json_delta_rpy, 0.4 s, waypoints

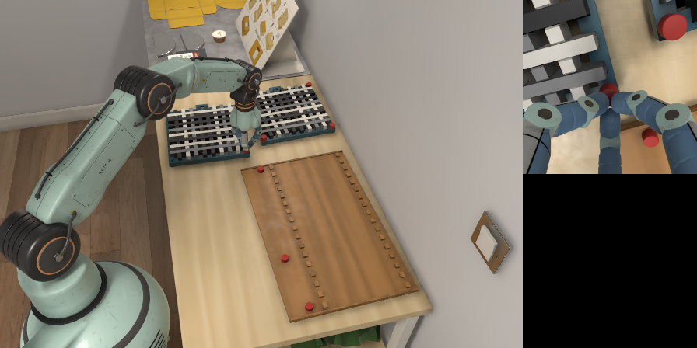R -72 -664 53, 0 -1 -100, -100 5 0, 3, tips 0 -10 147, 9 5 147, -8 5 147. Base. Camera -702 254 1073, 37 -59 -72, -85 -53 0

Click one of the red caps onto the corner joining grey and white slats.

{"arm": {"position": {"x": 0.0, "y": 0.0, "z": -3.5}, "grip": 0.00, "thumb": {"thumb_x": 0.0, "thumb_y": 6.7, "thumb_z": -1.9}, "index": {"index_x": -7.8, "index_y": -4.8, "index_z": -2.7}, "middle": {"middle_x": 7.6, "middle_y": -4.7, "middle_z": -2.7}}, "base": {"forward": 0.1, "left": -0.1, "turn_left": 0.0}}
